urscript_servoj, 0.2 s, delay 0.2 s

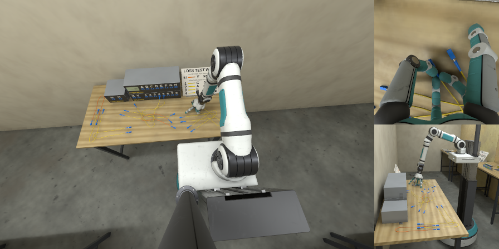R joints -1 62 104 -96 -12 -126, 585 62 3, 22 21 -95, -68 -67 -30, 9, tips 0 -11 130, 94 -31 143, 8 10 131, -9 10 131, -94 -31 143. Torso joints 867. Base. Camera 3 182 950, 41 -3 -91, -8 -100 0
servoj([-0.0163, 1.0811, 1.8077, -1.6684, -0.2110, -2.2062])
rq_move(241)
set_thumb([0.000, -0.011, 0.130])
set_index([0.094, -0.031, 0.143])
set_middle([0.008, 0.010, 0.131])
set_ring([-0.009, 0.010, 0.131])
set_little([-0.094, -0.031, 0.143])
set_torso([0.867])
set_base([0.000, 0.000, 0.0000])

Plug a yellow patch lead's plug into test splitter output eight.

servoj([-0.0161, 0.9827, 1.8678, -1.8286, -0.2196, -2.0411])
rq_move(246)
set_thumb([0.000, -0.012, 0.130])
set_index([0.089, -0.029, 0.145])
set_middle([0.007, 0.009, 0.130])
set_ring([-0.006, 0.008, 0.130])
set_little([-0.089, -0.029, 0.145])
set_base([0.000, 0.000, -0.0003])
